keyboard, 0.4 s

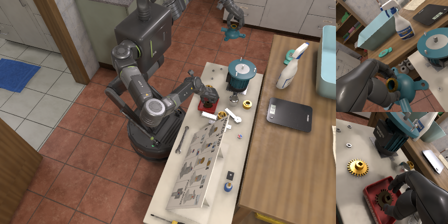R 182 1134 856, 0 100 0, 98 0 21, 35, tips 15 21 124, 23 72 125, 6 72 126, -10 40 66, -22 40 59. L 346 921 1226, 0 100 0, -94 0 35, 26, tips 16 -24 124, 23 -65 126, 6 -66 126, -10 -43 56, -22 -42 51. Base. Camera 1976, -3 82 57, 100 4 0

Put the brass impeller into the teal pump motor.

R> d10 r50 w58 i1 q6 l15 L> a1 x15
